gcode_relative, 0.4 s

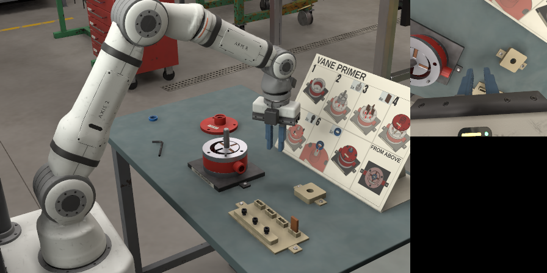R 605 -8 969, -1 0 -100, 59 -80 -1, 20. Camera -119 -1048 1632, 40 80 -45, 88 -47 -4

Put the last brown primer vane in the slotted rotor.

G91 G1 X-4.9 Y-67.3 Z-2.6 A0.0 B0.1 C15.8 S19.7
